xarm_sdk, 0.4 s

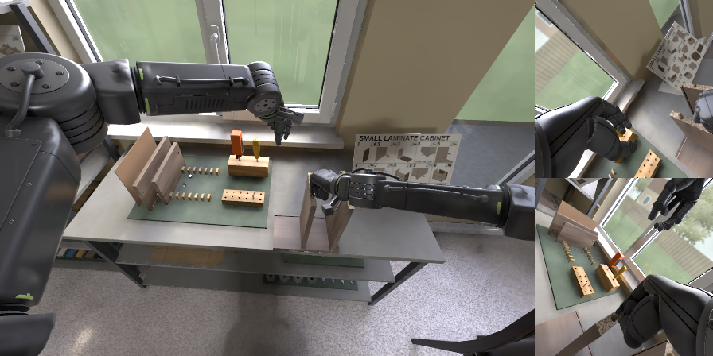R 558 -100 1036, 19 12 -97, 84 50 23, 0, tips 18 37 68, 14 41 105, 5 37 63, -9 34 55, -19 32 50. L 622 2 1178, 0 0 -100, -94 34 0, 18, tips 12 -24 105, 20 -55 105, 6 -54 106, -8 -34 55, -18 -33 50. Base. Head 4 47. Camera 136 5 1548, 68 5 -73, 7 -100 0
right.set_servo_cartesian([558.2, -100.0, 1035.9, 166.9, -0.2, 120.6])
right.set_gripper_position(0)
right.move_thumb(18.0, 36.9, 67.5)
right.move_index(14.2, 41.3, 105.0)
right.move_middle(5.4, 36.7, 62.7)
right.move_ring(-8.6, 33.5, 55.4)
right.move_little(-18.9, 32.4, 50.0)
left.set_servo_cartesian([622.2, 2.4, 1178.4, 179.8, 0.1, -109.8])
left.set_gripper_position(187)
left.move_thumb(12.3, -24.3, 104.6)
left.move_index(20.2, -54.8, 105.2)
left.move_middle(5.7, -54.5, 105.7)
left.move_ring(-8.3, -34.0, 55.2)
left.move_little(-17.6, -32.9, 49.7)
base.move(0.0, 0.0, 0.0)
head.move(4.0, 47.0)

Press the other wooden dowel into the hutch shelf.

right.set_servo_cartesian([553.7, -100.8, 1055.9, 167.4, 0.0, 120.6])
right.move_thumb(17.9, 37.7, 67.6)
right.move_index(14.1, 41.2, 105.2)
right.move_middle(5.5, 36.4, 63.1)
right.move_ring(-8.5, 33.3, 55.8)
right.move_little(-18.7, 32.5, 50.4)
left.set_servo_cartesian([620.1, 2.7, 1179.8, 179.9, 0.2, -109.8])
left.set_gripper_position(190)
left.move_thumb(12.4, -24.5, 104.6)
left.move_index(20.1, -54.2, 105.2)
left.move_ring(-8.3, -34.0, 54.6)
left.move_little(-18.3, -32.9, 49.1)
